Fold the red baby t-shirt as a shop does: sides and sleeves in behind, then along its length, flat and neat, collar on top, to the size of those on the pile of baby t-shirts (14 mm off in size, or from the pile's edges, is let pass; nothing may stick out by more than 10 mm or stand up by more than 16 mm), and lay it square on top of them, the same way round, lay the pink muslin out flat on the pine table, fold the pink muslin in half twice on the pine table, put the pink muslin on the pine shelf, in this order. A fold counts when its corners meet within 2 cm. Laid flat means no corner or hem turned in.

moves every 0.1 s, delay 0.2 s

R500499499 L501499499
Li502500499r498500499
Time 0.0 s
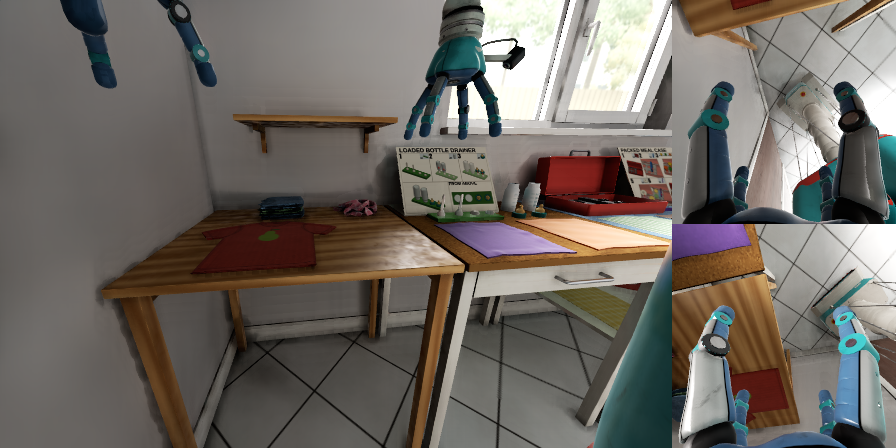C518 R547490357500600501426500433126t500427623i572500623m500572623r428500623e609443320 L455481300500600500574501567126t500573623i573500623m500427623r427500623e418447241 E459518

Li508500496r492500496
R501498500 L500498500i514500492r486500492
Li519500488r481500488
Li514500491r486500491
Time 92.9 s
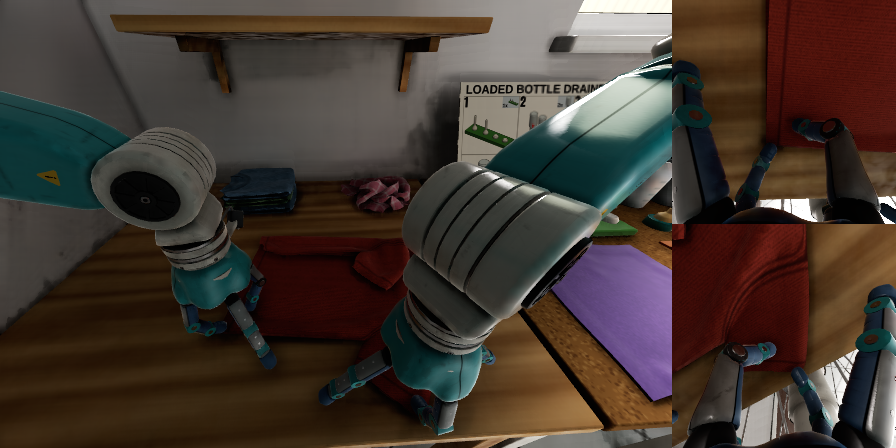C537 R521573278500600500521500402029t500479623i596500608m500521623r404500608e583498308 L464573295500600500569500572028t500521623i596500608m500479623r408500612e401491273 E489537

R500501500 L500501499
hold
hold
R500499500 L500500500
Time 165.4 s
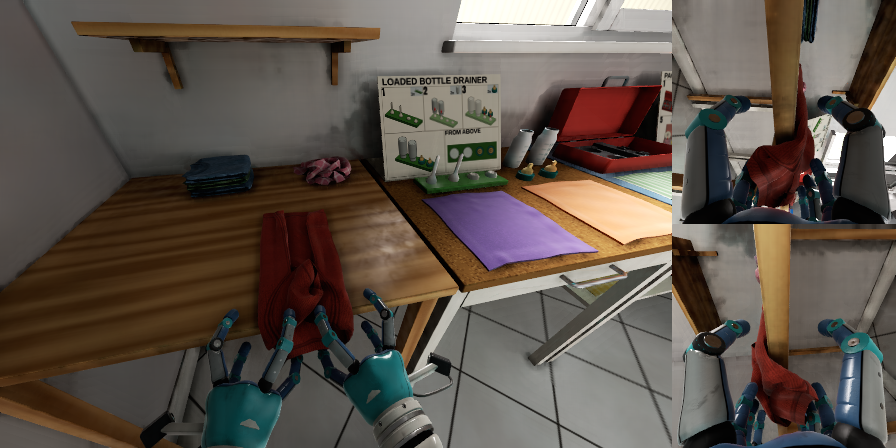C537 R504582299459510591437569464094t500446623i553500623m500554624r447500623e591546240 L475580292500510599428431507094t500554623i552500623m500447623r448500623e418547204 E489537

R497493498498498500500t500507500i488500500m500489500r512500500 L504496500t500493500m500512500
R497494497498498500500t500508500i490500500m500489500r506500500 L504496500499502500500t500492500i495500500m500511500r505500500
R498494498498498500500t500508500i493500500r508500500 L504495499498502499500t500492500i492500500r508500500
R498494498498498500500t500511500i495500500m500494500 L503495499498502499500t500489500i489500500m500505500r511500500
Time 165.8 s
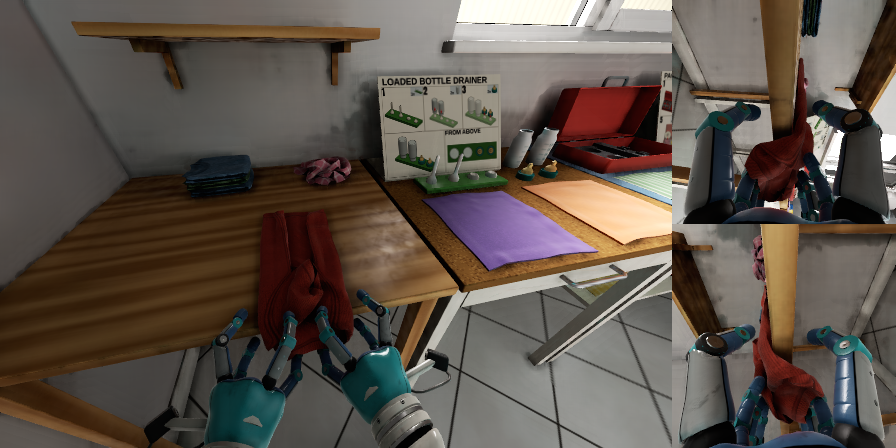C537 R502580299456513589438568460075t500453623i540500623m500541624r461500623e592546240 L477579292502513599427432510073t500547623i541500623m500460623r459500623e418547204 E489537

R498494498498498500500t500512500i491500500m500491500r509500500 L503496499498502499500t500488500i492500500m500509500r512500500
R498495498498498500500t500512500i494500500m500494500r506500500 L503495499498502500500t500488500i494500500m500506500r507500500
R499495499499498500500t500508500i494500500m500494500r506500500 L502495499498502500500t500490500m500506500r505500500
R500496499t500506500i495500500m500495500r505500500 Lt500495500i499500500m500505500r504500500
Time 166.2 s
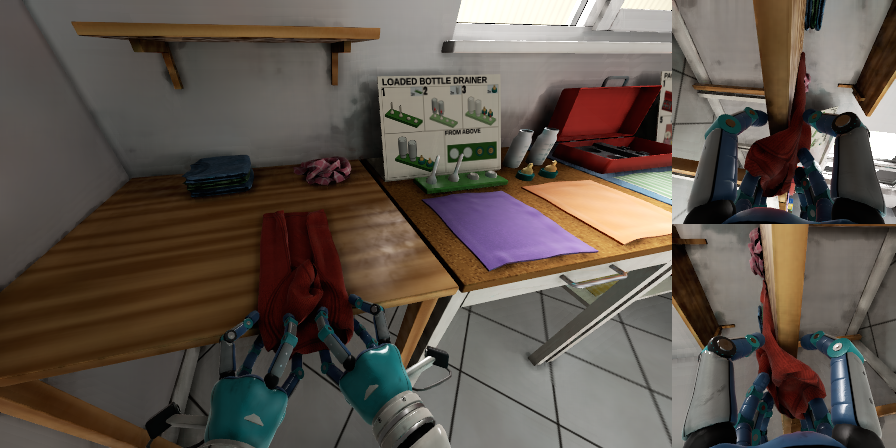C537 R501579298454516587439567456053t500466624i531500623m500532624r469500623e593546240 L478578292506515599427433515051t500534623i532500623m500469624r470500623e417546203 E489537

Rt500504498i494500498m500494498r505500498 Lt500497499i494500499m500506499r505500499
R499497500500500500500t500509497i484500495m500486495r513500496 Lt500492497i484500495m500513495r513500495
Rt500513495i477500491m500481492r519500492 L501498500t500487495i477500492m500519492r519500492
Rt500511496i476500490m500483493r517500493 Lt500488495i476500491m500517492r517500492
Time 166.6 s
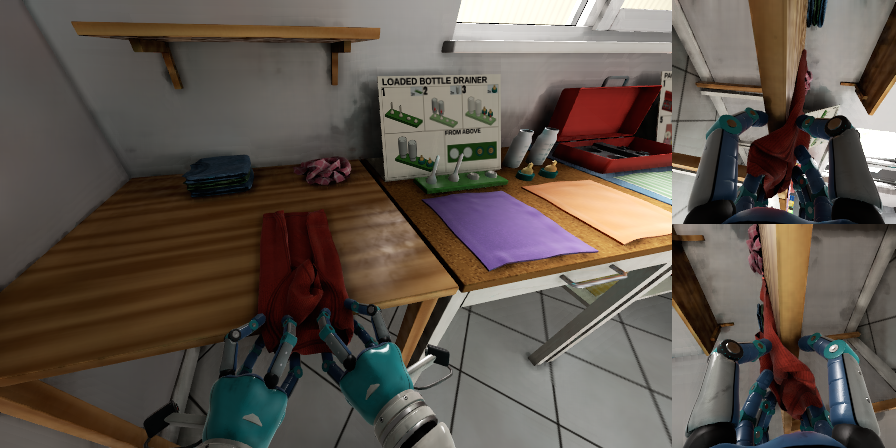C537 R501578297453517587440566455038t500474622i530500624m500525623r475500622e594545240 L479577291507517598427434517037t500526623i531500624m500475623r475500623e416546203 E489537

R499496499t500506498i478500492m500491497r509500497 Lt500494498i479500493m500509497r509500497
Rt500500501i483500494m500500501r500500501 L502495500t500500501i484500495m500500501r501500501
Rt500497502i485500495m500503502r498500502 Lt500503502i487500496m500497502r498500502
Rt500497502i486500496m500503502r498500502 Lt500503502i487500496m500497502r498500502
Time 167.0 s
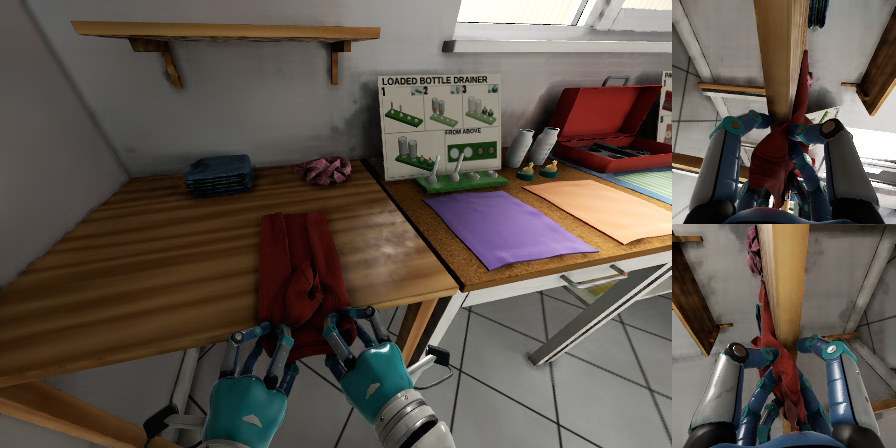C537 R502579298453517587440566455013t500485619i527500624m500511618r488500618e594545240 L479578291507518598427434517012t500515619i528500623m500489618r489500618e416546203 E489537

Rt500497502i488500496m500503502r497500502 Lt500503502i489500497m500496502r497500502
Ri488500497m500503502r497500502 Li490500497m500497502r497500502
hold
Ri488500497r498500501 Lm500498501r498500501
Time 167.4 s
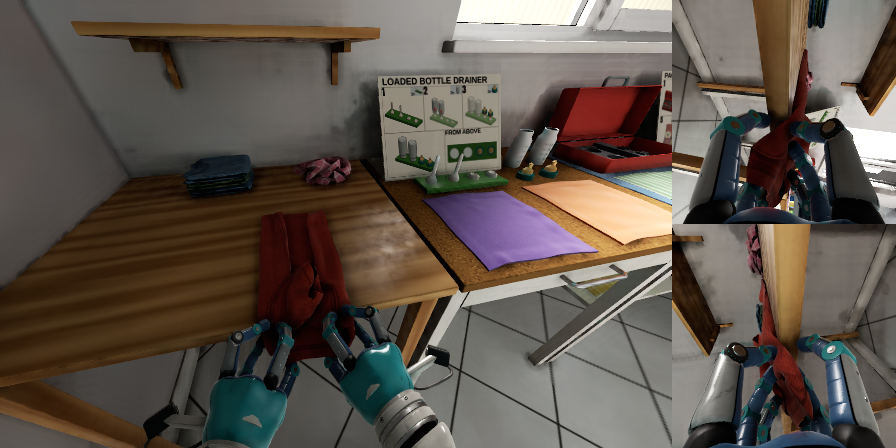C537 R501578297453517587440566455019t500482621i528500625m500515620r485500620e594545240 L479578291507518598427434517019t500518621i529500624m500485620r486500620e416546203 E489537

Rt500499501i489500497m500502501r498500501 Lt500501501i491500498m500498501r498500501
Rt500498501i490500497m500502501r497500501 Lt500502501i492500498m500497501r497500501
R500497499m500502501 L502496499
R500498497 L502497498i492500498m500498501r498500501
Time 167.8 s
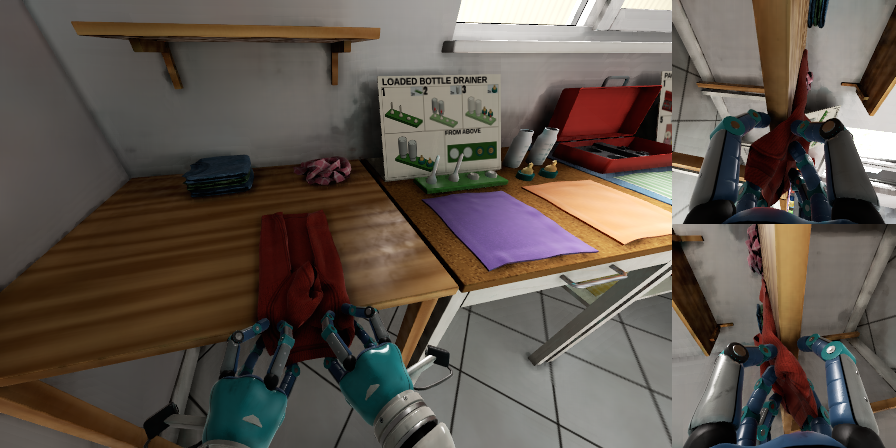C537 R501578297453517587440566455023t500481622i529500625m500517622r483500622e594545240 L479577291507517598427434517023t500519622i529500624m500483621r484500622e416546203 E489537

R501498495 L502497496
R501498494i490500497m500501500 L502497495t500501500
L501498496i492500498r499500500
R501499498t500502499i494500498m500497499r503500499 L500500497500500500500t500498499i493500498m500503499r503500499
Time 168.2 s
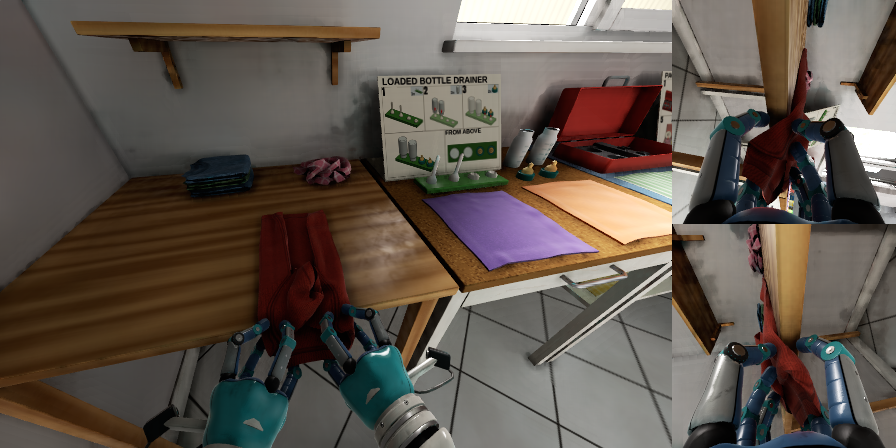C537 R501578296453516587440566455025t500480623i524500624m500518622r481500622e594545239 L479577290507517598427434517026t500520623i528500624m500481622r482500622e416546202 E489537

Rt500503499i494500498m500496498r504500498 L499499499t500495498i491500497m500507497r507500497
Lm500507497r507500497
hold
Rt500502500i498500500m500498500r502500500 L500499500t500498500i497500499m500503499r503500499
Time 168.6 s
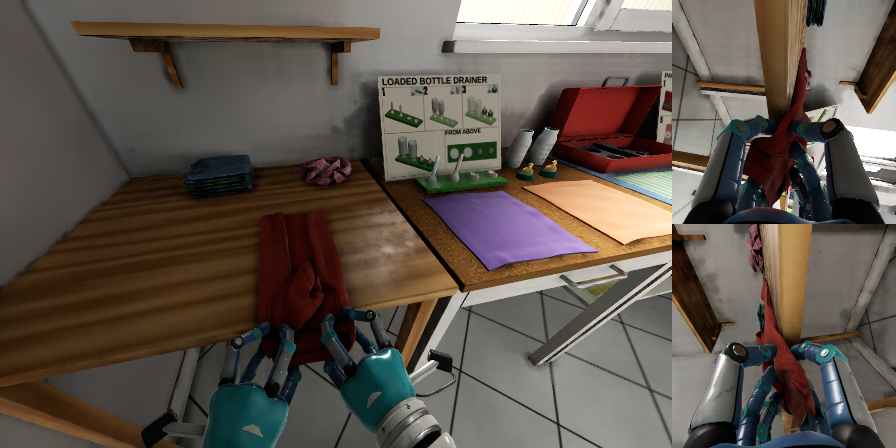C537 R501578296453516587440566455021t500482622i516500621m500516621r484500621e594545239 L479577290507517598427434516020t500518621i517500621m500485621r485500621e416546202 E489537

Rt500503499i496500499m500496499r504500499 Lt500498500
Rt500503499m500496499r504500499 Li498500500m500502500r502500500
Rt500503499i496500499m500496499r504500499 Lt500498500i497500500m500503500r503500500
Ri497500499m500497499r503500499 Lr503500499
Rt500502500i497500499m500497499r503500499 Lt500497499i497500499m500504499r504500499
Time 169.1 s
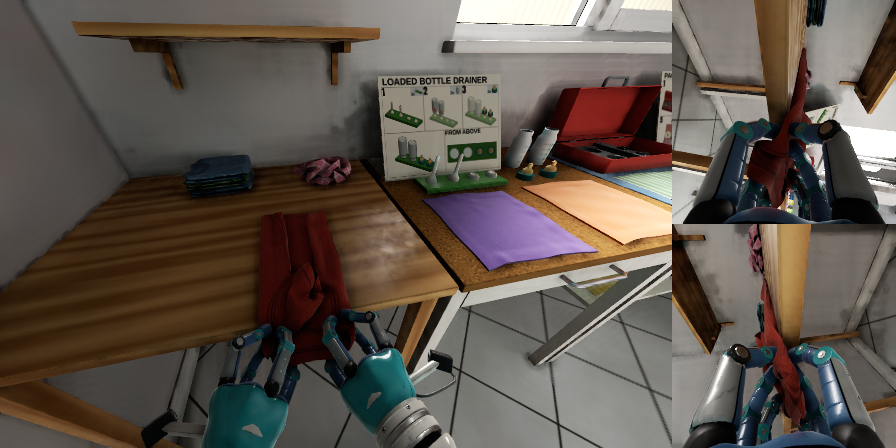C537 R501578296453517587440566455015t500485621i512500621m500513620r487500620e594545239 L479577290507517598427434516014t500515621i514500620m500488620r488500620e416546202 E489537

Rm500497499r503500499 Li497500499
hold
Rt500502499i497500499m500496499r504500499 Li497500499m500504498r504500498
Lt500498500
hold
Rt500502499
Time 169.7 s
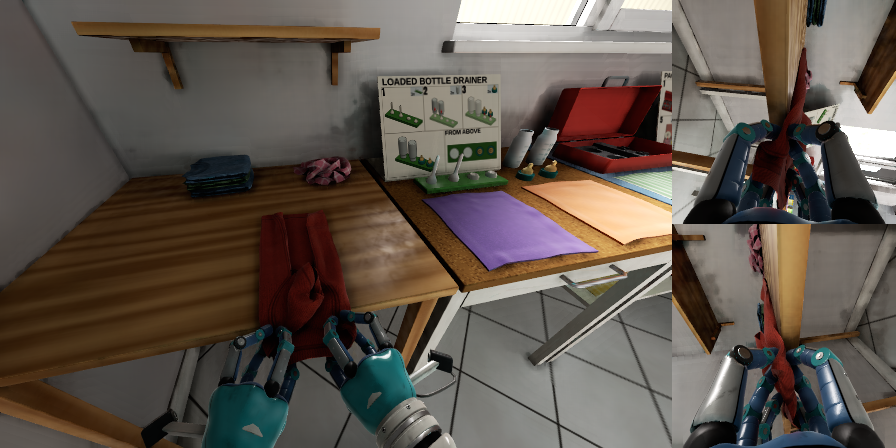C537 R501578296453517587440566455011t500487621i510500620m500511621r488500621e594545239 L479577290507517598427434516011t500513621i512500620m500489621r489500621e416546202 E489537

Rr504500498 Lt500498499i497500499m500505498r505500498
hold
R500498500
R501494500497500499500 L500495500497500499500t500498499i497500499
R501490500494500499500 L499490500494500499500
R501486501491500498500 L499486500491500498500
R501483501488500497500 L498483501488500498500
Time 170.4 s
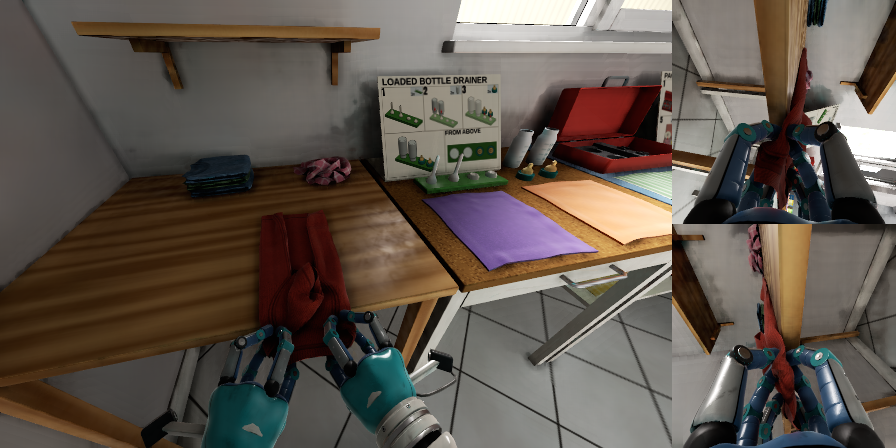C537 R501577296453518586440566454011t500487621i510500620m500511621r489500621e595545239 L479577290507518598427434518010t500513621i511500621m500489621r489500621e416546201 E489537

R501482502487500497500 L498482501487500498500e494499503
R501482503487500497500 L498483502487500497500t500498499e495499508
R500484504487500497500 L498484504487500497500
R500485505486500497500 L498485505486500497500
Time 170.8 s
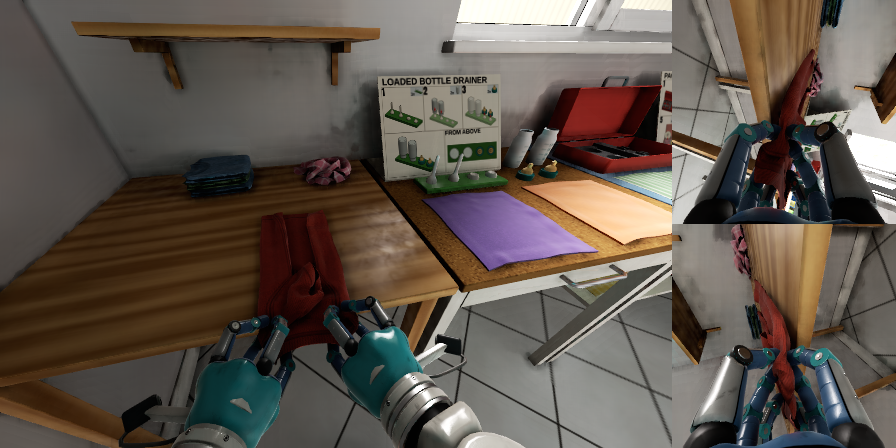C537 R502571296454534582443559444011t500487621i510500620m500511621r489500621e597544239 L479571290508533594425440528010t500513621i511500621m500489621r489500621e414546201 E489537

R500486506486500497500m500496498 L498486506486500498500
R499486507486500498500e495497524 L497486507487500498500
R498487508487500498500e493497525 L497486508486499497500
R499487509487500497500t500503499i496500498m500494497r506500497e491497523 L497486509486499497500
